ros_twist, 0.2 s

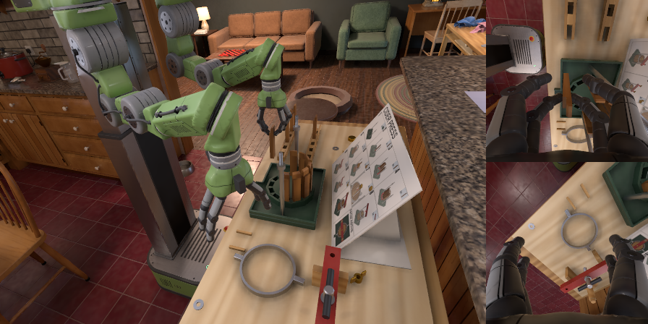R 510 -391 231, 0 0 -100, 60 80 0, 126, tips 18 -74 147, 18 74 147, -18 74 147, -18 -74 147. L 474 43 207, 0 0 -100, 100 3 0, 46, tips 18 31 147, 18 -31 147, -18 -13 147, -18 12 147. Base. Camera 716 -755 668, -35 74 -58, 93 35 -11

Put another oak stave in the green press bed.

right_twist: {linear: {x: 0.000, y: 0.000, z: 0.000}, angular: {x: 0.00, y: 0.00, z: 0.00}}
right_gripper: {position: 0.126}
right_thumb: {thumb_x: 0.000, thumb_y: 0.000, thumb_z: 0.000}
right_index: {index_x: 0.000, index_y: 0.000, index_z: 0.000}
right_middle: {middle_x: 0.000, middle_y: 0.000, middle_z: 0.000}
right_ring: {ring_x: 0.000, ring_y: 0.000, ring_z: 0.000}
left_twist: {linear: {x: 0.032, y: -0.225, z: 0.143}, angular: {x: 0.00, y: 0.00, z: 0.00}}
left_gripper: {position: 0.046}
left_thumb: {thumb_x: 0.000, thumb_y: 0.000, thumb_z: 0.000}
left_index: {index_x: 0.000, index_y: 0.000, index_z: 0.000}
left_middle: {middle_x: 0.000, middle_y: 0.000, middle_z: 0.000}
left_ring: {ring_x: 0.000, ring_y: 0.000, ring_z: 0.000}
cmd_vel: {linear: {x: 0.000, y: 0.000}, angular: {z: 0.00}}
